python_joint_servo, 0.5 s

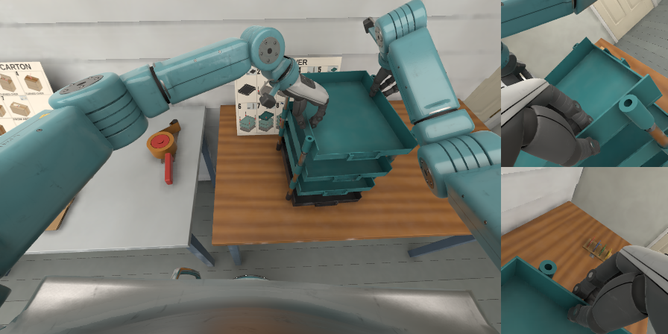R joints 64 20 -29 66 4 -106 92, 631 -350 306, 21 12 -97, 13 -99 -9, 0, tips 16 39 124, 25 52 126, 6 53 124. L joints 81 3 -77 67 91 -57 -25, 495 -129 307, 1 -10 -100, -12 99 -10, 0, tips 14 -40 124, 23 -53 125, 6 -54 125. Torso joints 389. Base. Camera 114 2 673, 56 2 -83, 3 -100 0
right.servo_j([1.112, 0.351, -0.498, 1.147, 0.061, -1.844, 1.601])
right.gripper.move(0.000)
right.move_thumb(0.016, 0.039, 0.124)
right.move_index(0.025, 0.052, 0.126)
right.move_middle(0.006, 0.053, 0.124)
left.servo_j([1.422, 0.050, -1.346, 1.175, 1.581, -0.991, -0.438])
left.gripper.move(0.000)
left.move_thumb(0.014, -0.040, 0.124)
left.move_index(0.023, -0.053, 0.125)
left.move_middle(0.006, -0.054, 0.125)
torso.move(0.389)
base.move(0.000, 0.000, 0.000)

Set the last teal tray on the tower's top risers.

right.servo_j([1.089, 0.352, -0.497, 1.150, 0.058, -1.820, 1.608])
right.move_thumb(0.017, 0.055, 0.119)
right.move_index(0.022, 0.042, 0.122)
right.move_middle(0.006, 0.048, 0.122)
left.servo_j([1.401, 0.046, -1.351, 1.165, 1.572, -0.978, -0.453])
left.move_thumb(0.016, -0.055, 0.119)
left.move_index(0.022, -0.046, 0.122)
left.move_middle(0.006, -0.047, 0.122)
